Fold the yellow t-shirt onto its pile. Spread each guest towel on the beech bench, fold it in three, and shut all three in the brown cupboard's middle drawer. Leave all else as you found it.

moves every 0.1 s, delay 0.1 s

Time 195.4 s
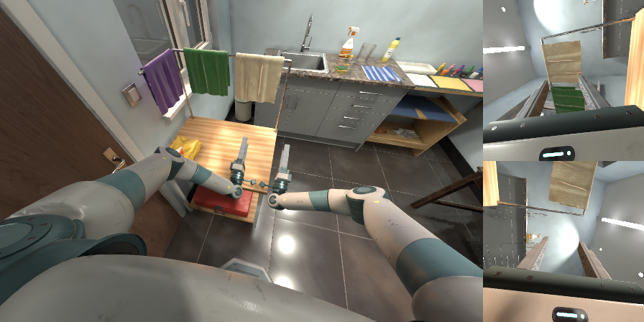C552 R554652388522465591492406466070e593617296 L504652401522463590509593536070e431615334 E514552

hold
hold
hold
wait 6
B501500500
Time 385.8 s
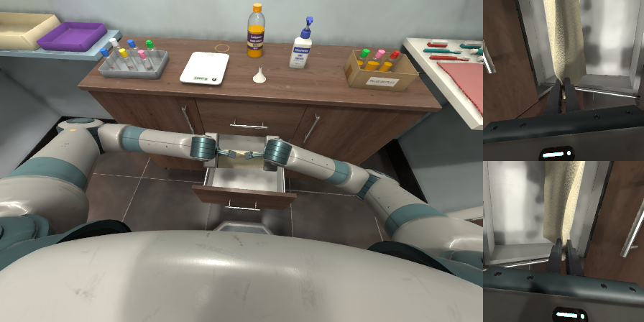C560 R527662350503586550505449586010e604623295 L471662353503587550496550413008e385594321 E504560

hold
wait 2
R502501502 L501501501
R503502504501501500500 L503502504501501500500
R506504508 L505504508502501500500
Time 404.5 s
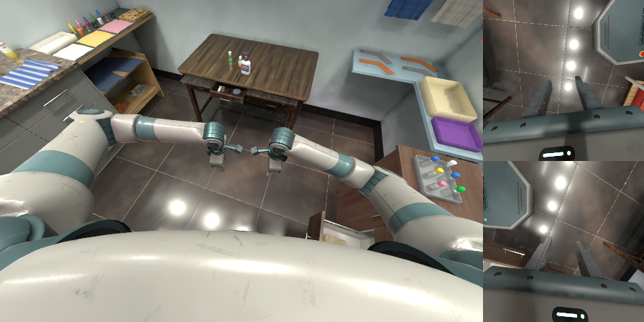C560 R531673338501599514508486599055e607620296 L476674343501599513492513401055e392591326 E504560

hold
B499501505
B499503510
B498505518
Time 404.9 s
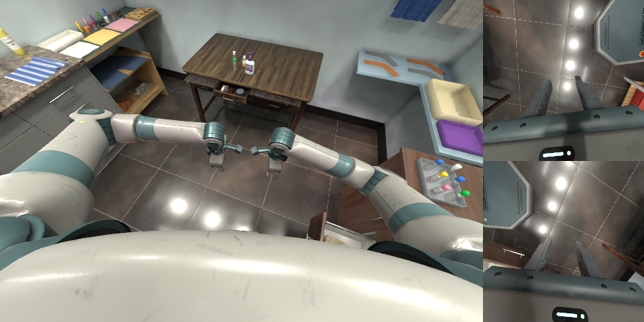C560 R531673338501599514508486599055e607620295 L475674343501599513492513401055e392591327 E504560

B497506525
B496507532
B495509538
B494511544
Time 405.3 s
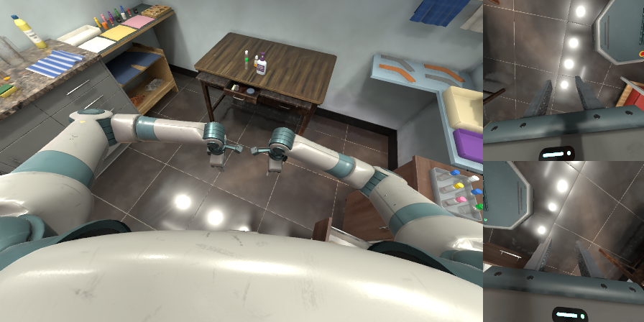C560 R531673338501599514508486599055e607620295 L475674343500599513492513401055e392591327 E504560

B493512550
B493512556
B492514562
B491515567
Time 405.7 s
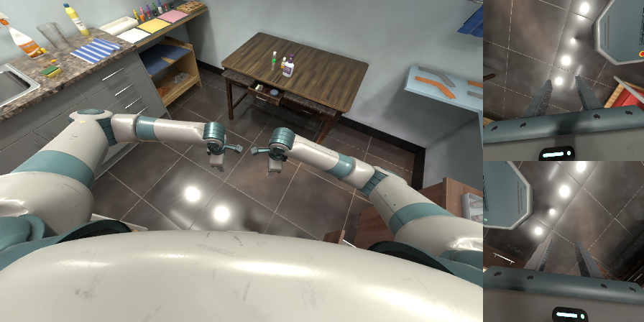C560 R531673337501599514508486599055e607620295 L475674343500599513492513401055e392591327 E504560

B491516571
B490517574
B490518577
B489518580
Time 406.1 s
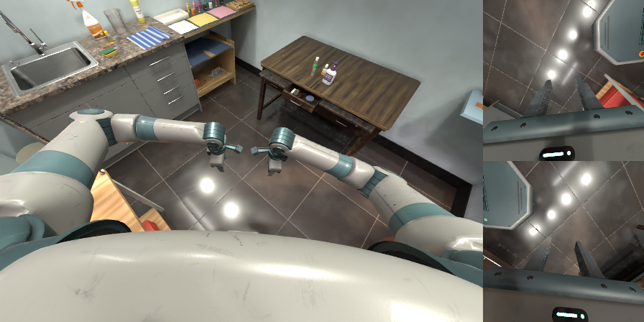C561 R531673337501599514508486599055e607620295 L475674343501599513492513401055e392591327 E504560

B489518583
B488519585
B488519586
B488519586
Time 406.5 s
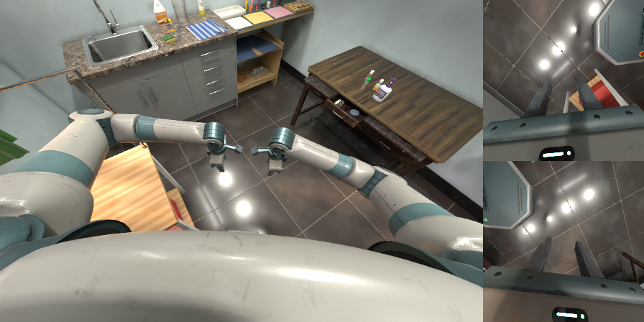C561 R531673337501599514508486599055e607620295 L475674343501599513492513401055e392591326 E504560

B489519585
B489520585
B489519584
B489518582
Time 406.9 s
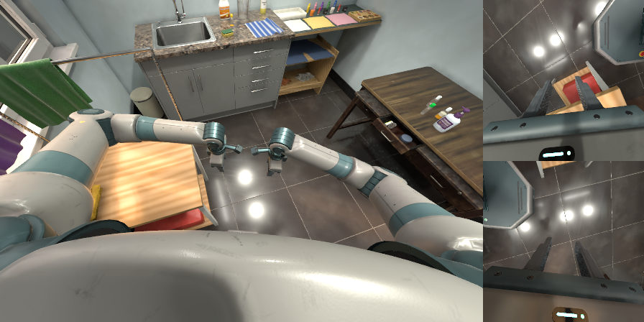C560 R531673337501599514508486599055e607620295 L476674343501599513492513401055e392591327 E504560

B489518579
B489518576
B490516572
B491515569
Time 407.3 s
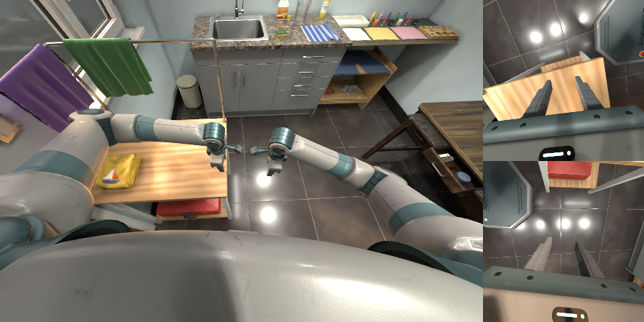C561 R531673337501599514508486599055e608620295 L476674343501599513492513401055e392591327 E504560

B492515564
B492514559
B493512554
B494511548
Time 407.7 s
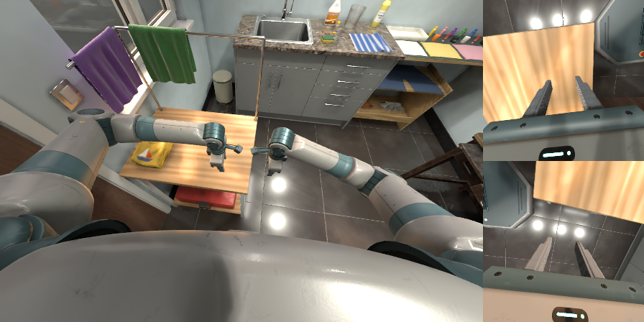C561 R532673338501599514508486599055e606620297 L476674343501599513492513401055e390591324 E504560

B495510542
B495508536
B496506529
B497505522
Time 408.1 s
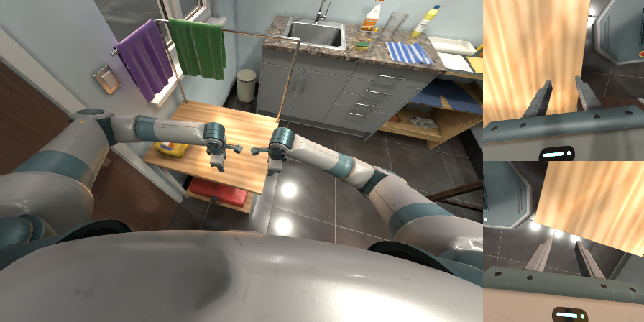C560 R532673338501599514508486599055e607620296 L476674343501599513492513401055e391591326 E504560

B498504515
B499502508
hold
hold
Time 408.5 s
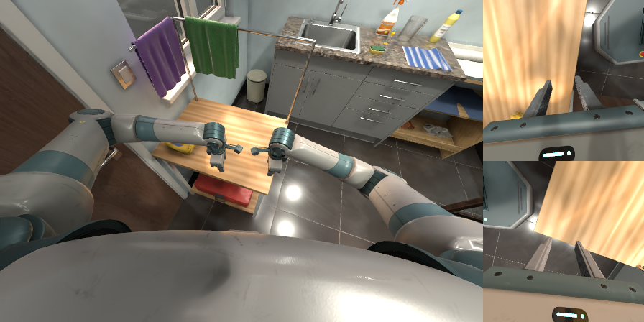C560 R532673338501599514508486599055e608620295 L476674343501599513492513401055e392591327 E504560

hold
hold
hold
hold
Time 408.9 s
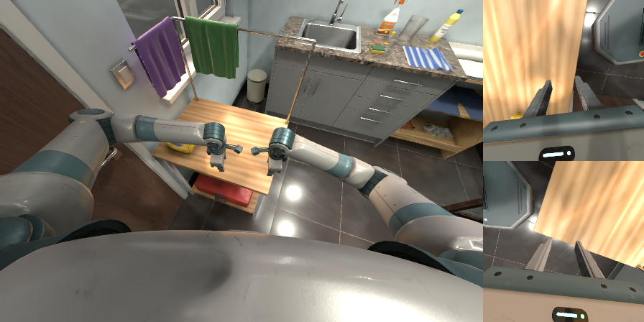C560 R531673338501599514508486599055e607620295 L475674343501599513492513401055e392591327 E504560

E500492
E500471
E500448
E500439
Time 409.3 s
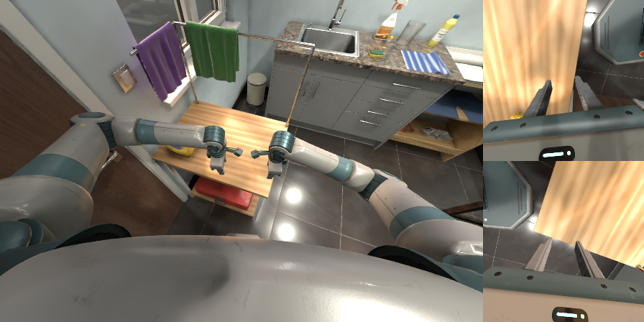C558 R531674337501599514508486599055e608621295 L476674343501599513492513401055e392592326 E504558

E500452
hold
hold
hold
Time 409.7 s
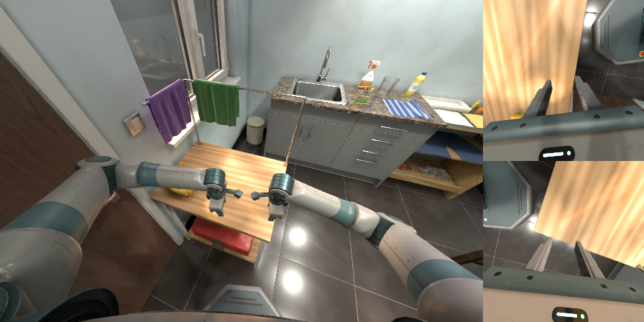C546 R532678334501599514508486599055e608625292 L476678340501599513491513401055e392596324 E504546

hold
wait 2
R499496504503500500500 L500497505503500500500
R498493510506500499503 L499493512506500500503
R496489519510500499500 L498489522510500499500
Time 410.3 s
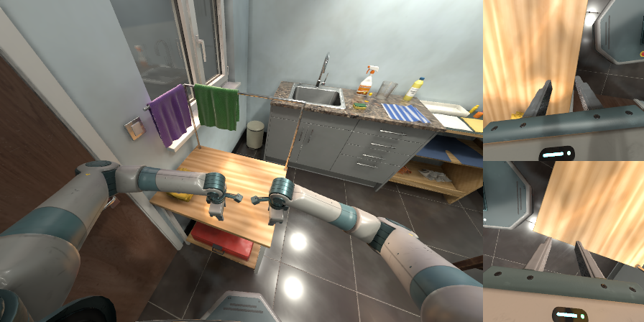C545 R532678335501599515508485599056e608625292 L476678340501599514491514401055e392596324 E504545

R494485526513501498500 L497485530513500499503
R493482533516501498500 L496482538516500499500
R492479537519501498503 L496479543519500499500
R492477540520501498500 L496477546521500498500
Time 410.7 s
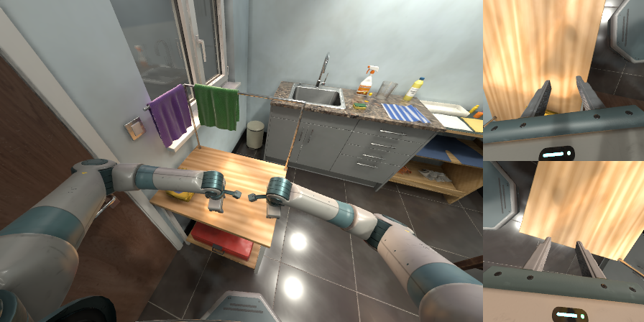C545 R529673345503595531508469595061e605624295 L475673352502595530492530405059e390594324 E504545

R492476541521500498500 L496477547521499498500
R492475540521500497500 L495476547521499498500
R492475540521501497500 L495476547521499498504e496494500
R492474541521501497500 L496475547522500499500
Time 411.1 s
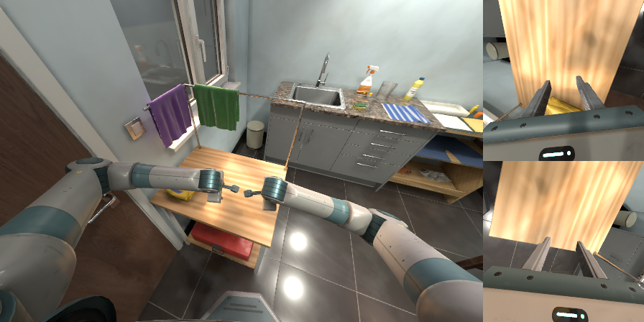C545 R527666356506587549508451587061e603623297 L473667365503587548493548413059e389593323 E504545

R491475540521501498504 L496475547522500499504
R492474540521501498500 L496474547522500499500
R492474540522500498500 L496474546522500498500
R492473540522500497500 L496474546521500498500
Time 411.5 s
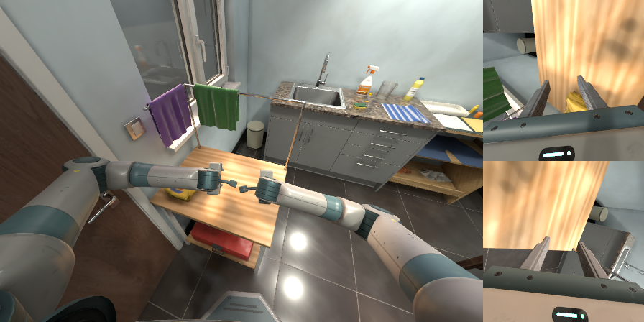C545 R525659369509574567507433573065e600622301 L472660380504574567494567426065e387591323 E504545

R491473539521500497503 L495474546521500498503
R491473538521501498500 L495473545521500499500e502502500
R492473538521501498500 L495473545522500499500e502503500
R492473538522501498500 L496473544522500499500e504505500
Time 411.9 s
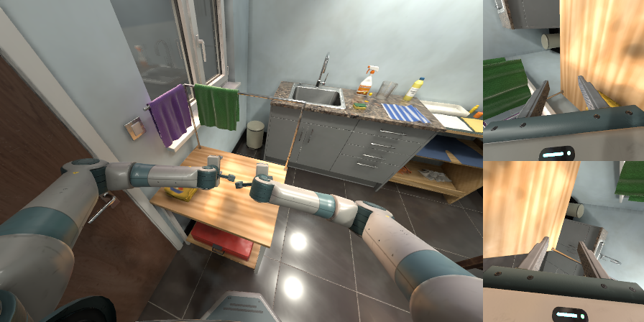C545 R522651382511557582506418556068e596621303 L470652395505557582495582443068e387592322 E504545

R491473538522500497500 L496473544522500498500e505507500
R492472538521500497500 L496473544522500498500
R491472537521500497504e485494511 L496473543522500498504
R491472537521500498500e484494511 L496472543521500499500
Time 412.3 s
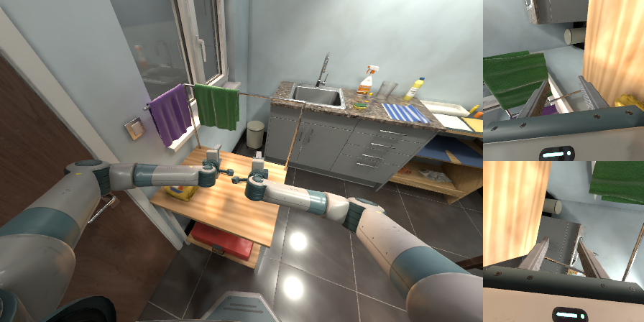C545 R519643395513536592503407536068e592620306 L469644410505536593497593464071e388594322 E504545

R492472536521500498500e482494511 L496472542521500499500
R492472535521500498500e480495511 L496472542521500499500
R492472535521501497503 L496473542521500498503
R491471535521500497500 L496473541521500498500
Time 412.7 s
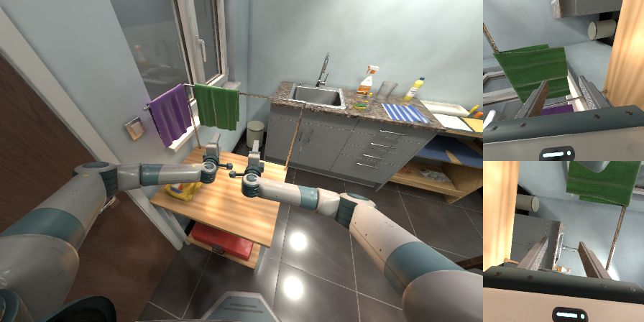C545 R516633408515511598501401511075e585618310 L467634426505511599499599489075e392597323 E504545

R491472534521500497500 L496473540521500498500
R492474531519500498500 L496475537520500499500e526508508
R493478527517500498500 L497478532517500499500
R495482520513500499500 L498482524513500500500
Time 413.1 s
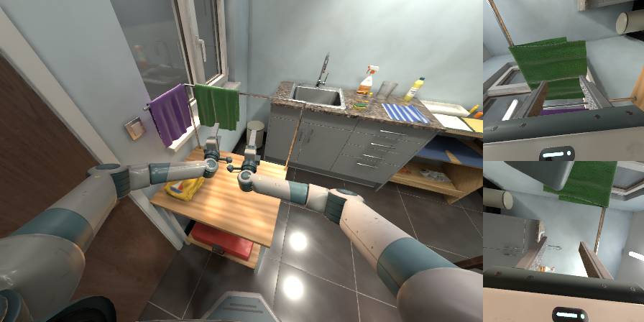C546 R513625419515489598498401490075e577617313 L466627438505490599501599510075e399600324 E504545

R497486514509500499500 L499486517510500500500
R498491507506500499500 L500491509
hold
R500498500501500500500 L500497500
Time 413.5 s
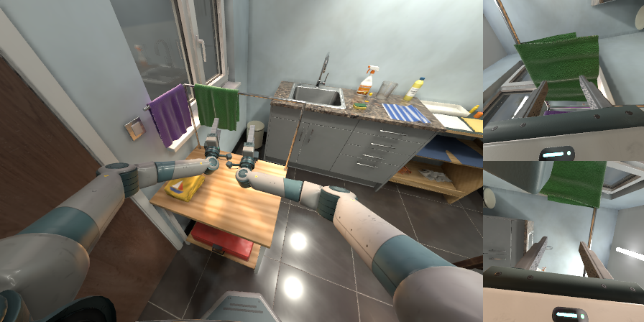C546 R512622422515481597497402482075e574616314 L465624443505481598501598519075e402601325 E504545

hold
hold
hold
R501503499e499502502 L501503499e504505502
R501510499e499509502 L501510499e504512502
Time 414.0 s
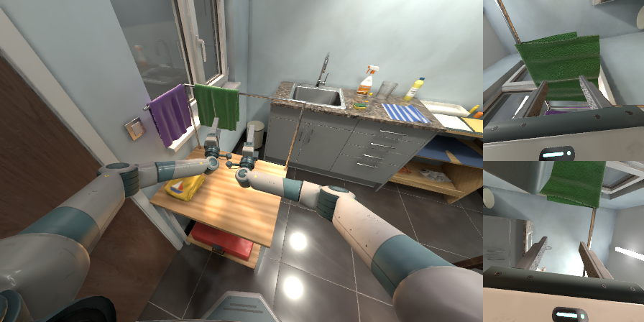C546 R512622423515481597497402481075e573616314 L465624443505481598501598519075e403601326 E504545

R501519499e498518502 L501519499e504521501
R501527499e497526500 L501527499e505528501
R501532499e496530499 L501532499e506532500
R501532498e496530499 L501532498e506532500
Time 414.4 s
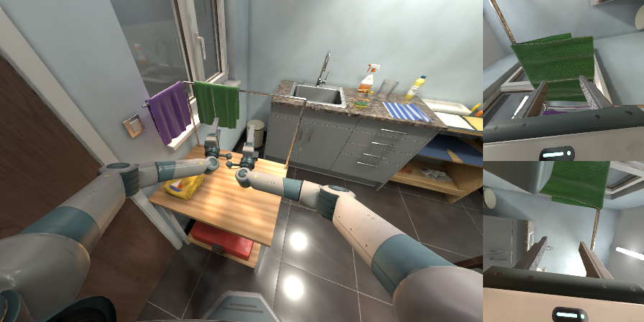C546 R512623423515481597497402481075e573617315 L465624443505481598501598519075e403602326 E504545

R501529498e497528500 L501529498e505530500
R501526498e498527501 L501526498e504528501
R501525498e498527501 L501524498e503528501
R501525499e498527501 L501525499e503528501
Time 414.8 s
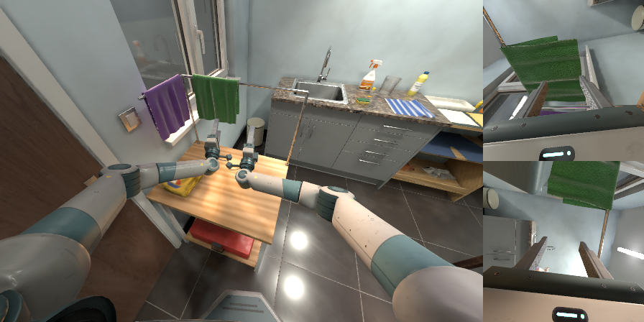C546 R512624423515481597497402481075e573616314 L465626443505481598501598519075e404602325 E504545

R501526499e498527501 L500525499e503528501
R501526499e498527501 L500526499e503528501
R500523499e499526502 L501522498e502526502
R500515499e500521502 L501515498e501521502
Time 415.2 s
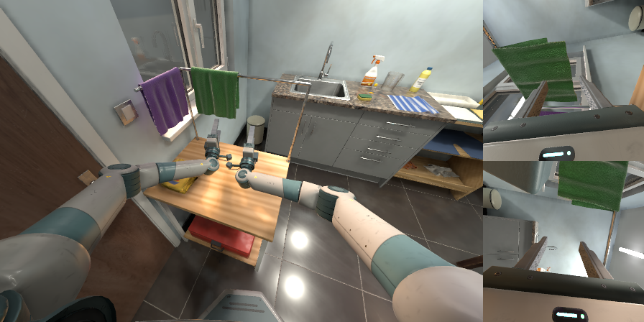C546 R512624423515481597497402481075e573617315 L465625443505481598501598519075e403603326 E504545

Re500512502
hold
R501499498
hold
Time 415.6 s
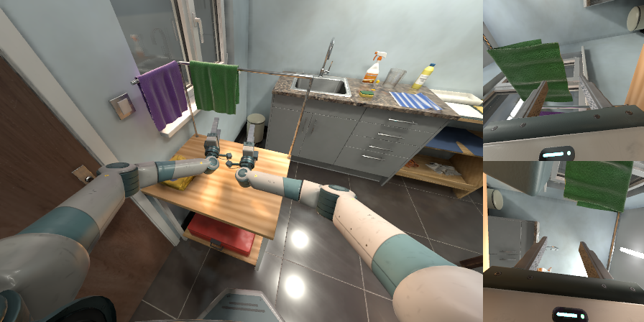C546 R512622423515481597497402481075e573615315 L465623443505481598501598519075e403601326 E504545

hold
hold
B503502501
B512508505
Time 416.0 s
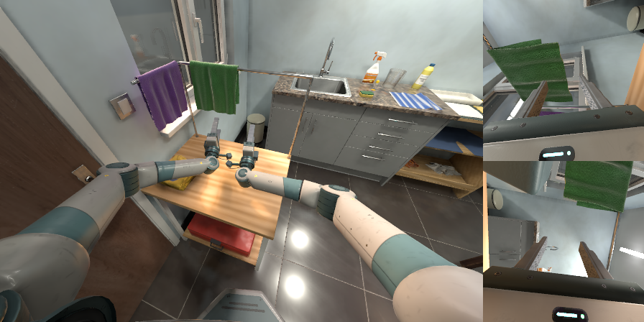C545 R512622423515481597497402481075e573615315 L465623443505481598501598519075e402601326 E504545

B523515509
B533522512
L497503504500500499500 B539526514
B541527515
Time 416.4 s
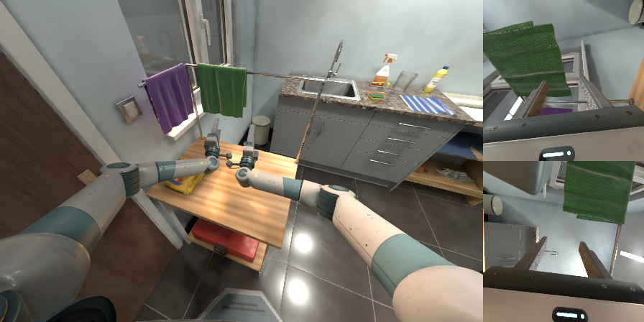C545 R512622424515481597497402482075e573615315 L465624444505481598501598519075e403601326 E504545

L499498498 B537524514
B528518511
B516510507
hold
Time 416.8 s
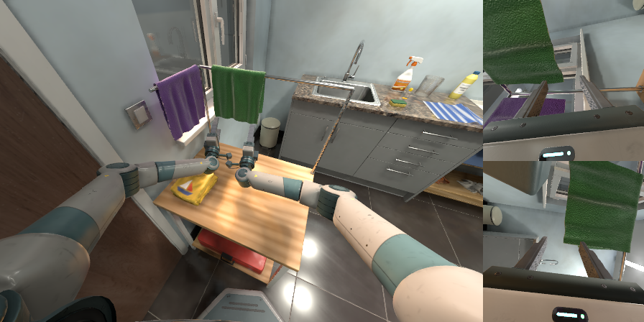C546 R513622422515481597497402482075e575615313 L466624442505481598502598519075e404601324 E504545

hold
hold
hold
hold
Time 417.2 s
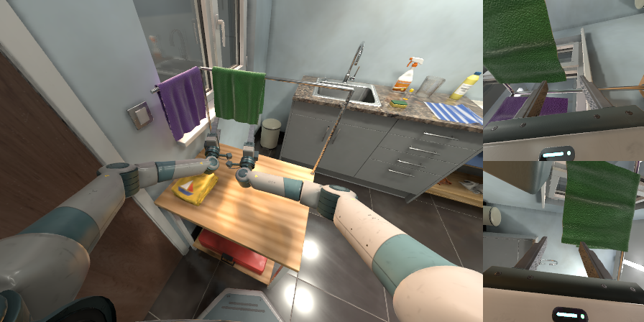C545 R512621423515481597497402481075e573615316 L465623443505480598501598520075e402601327 E504545

hold
hold
hold
hold
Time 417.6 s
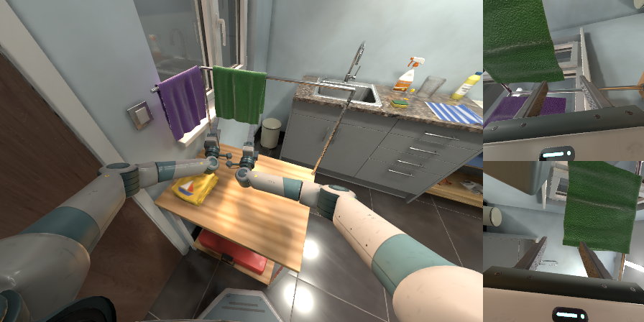C546 R512622423515481597497402481075e573615315 L465624443505481598501598519075e403601326 E504545

hold
hold
R501498501501500500500 L501498501501500500500
R502497504503500500500 L502497503502500500500
R504495507506500499500 L502495506504500500500
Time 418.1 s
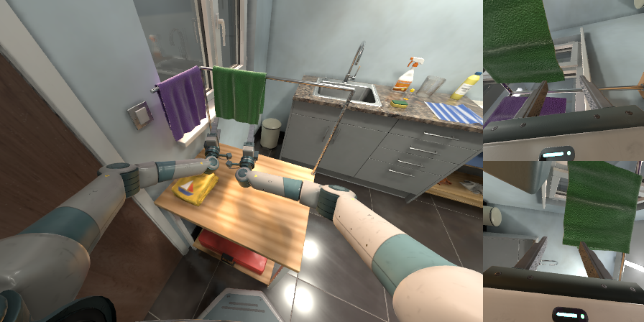C546 R512622423515481597497402481075e573615315 L465623443505480598501598520075e404601326 E504545

R505495511507500499500 L503494509505500500500
R506493513509500498500 L503493512507500500500
R507492515510500498500 L503491515507500500500
R507491516511500498500 L503491515508500500500
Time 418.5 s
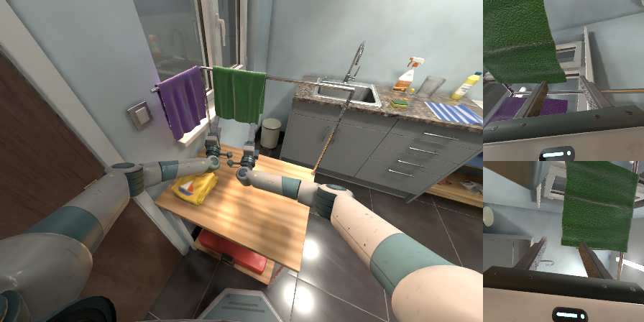C546 R513621426515474595496403475075e571615316 L466622446505476597501597524075e407602327 E504545

R506490516511500498500 L503489515508500500500
R505490516511500499500 L503489515508500499500
R505489515510500499500 L502488515508500499500
R504489515509500499500 L503488515507500499500
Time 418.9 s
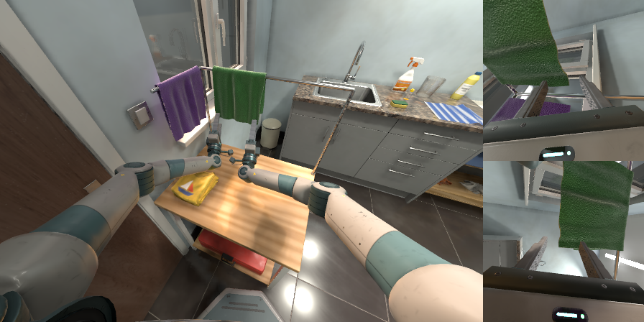C546 R515618432515462591494407463075e565613317 L466620451505467594502595533075e414603328 E504545

R504488514508500499500 L502487514507500500500
R503488513507500499500 L502487513506500500500
R503488511505500499500 L502488511506500500500
R503490508504500499500 L501490508
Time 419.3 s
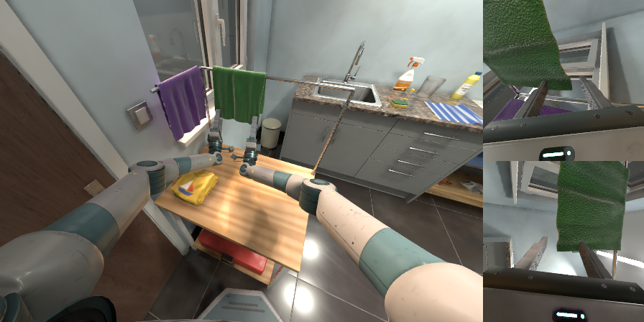C546 R516615437514453587493412453075e556611319 L467616457505459591502591541075e425603331 E504545

R502492505 L501492505503499500500
L501494502
R501496500501500500500
hold
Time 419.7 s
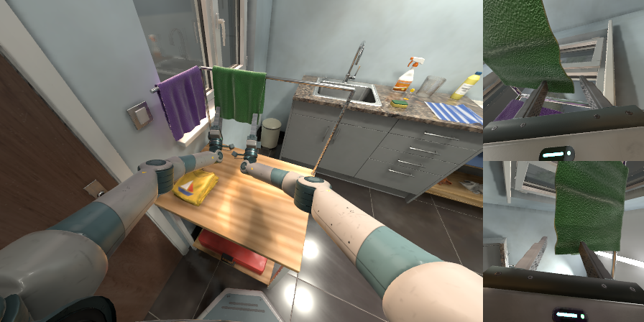C546 R516613440513450586492413451075e554610319 L467614459505456590502590544075e429603331 E504545

R500498498500500500490 L500498498500500500490
R500498498500500500500 L500498498
hold
hold
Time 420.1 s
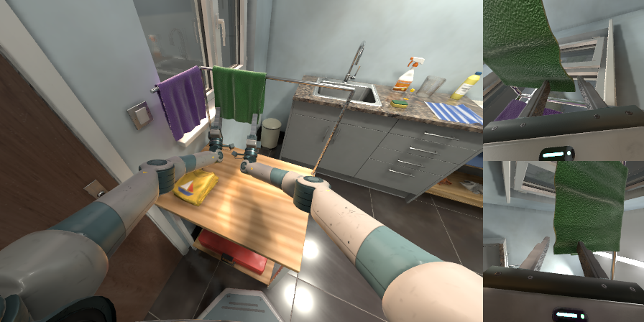C546 R516612440513450586492413451065e554610319 L467614460505456590502590544065e430603331 E504545

R501498498500500500489 L501498498500500500488
hold
R501498498500500500488 L501498498500500500490
hold
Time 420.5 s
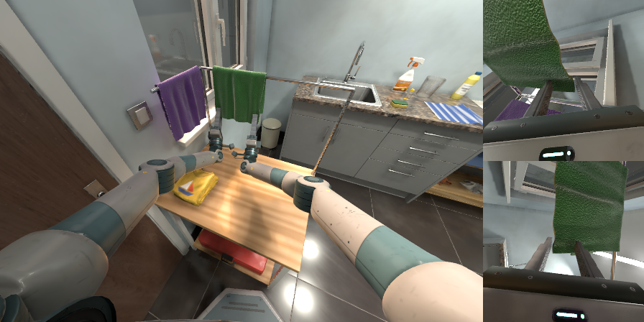C546 R516612440513450586492413451054e554610319 L467614460505456590502590544053e430603331 E504545

L500498497500500500497
hold
hold
hold
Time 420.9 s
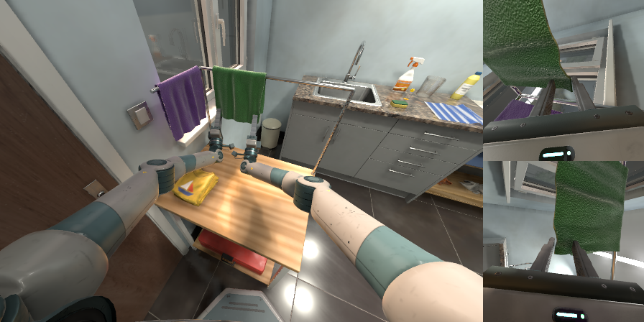C546 R516612440513450586492413451042e554610320 L467614459505456590502590544040e429603331 E504545

R501499498500500500490 L501498498500500500490
hold
R501499498500500500497
hold
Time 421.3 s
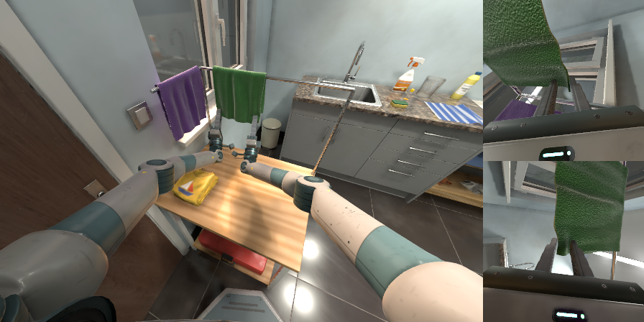C546 R516612440513450586492413451029e554610319 L467614459505456590502590543030e429603331 E504545

R501498498500500500490 L500498498501500500491
R501498498500500500490
hold
hold
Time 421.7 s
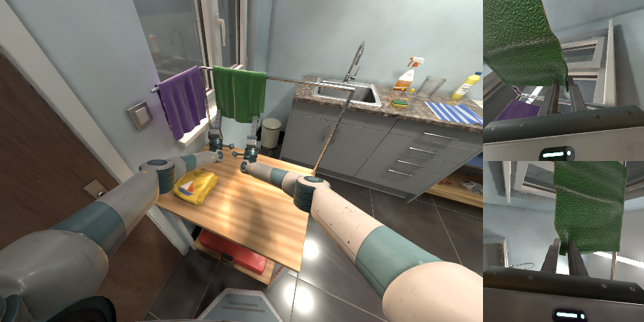C546 R516612440513450586492413451019e554610319 L467614460504456590502590544021e430603331 E504545

hold
R501498498501500500490 L501498498500500500491
R501498498501500500490
hold
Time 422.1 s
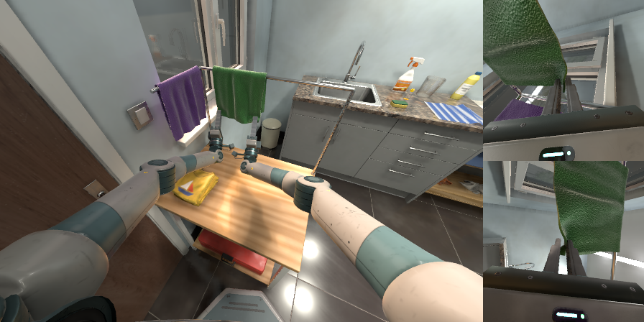C546 R517612440513450586492413451014e554610319 L467614460504456590502590544012e430603331 E504545

R500498498
hold
R500498498500500500490 L500498497500500500495
hold
